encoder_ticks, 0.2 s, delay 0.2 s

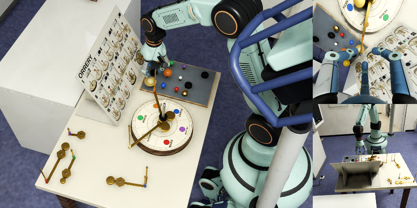R joints 20 20 105 4 48 -40, 434 -157 202, 0 0 -100, 95 32 0, 40, tips 0 -28 147, 24 14 147, -24 14 146. Torso joints 277. Base. Camera 113 698 1265, 19 -54 -82, -92 -38 4
2271,2274,3244,2089,2592,1588,40,0,-28,147,24,14,147,-24,14,146,277,0,0,2048

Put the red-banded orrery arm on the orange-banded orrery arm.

2269,2314,3263,2093,2533,1586,40,0,-29,147,24,14,147,-24,14,147,277,0,0,2048
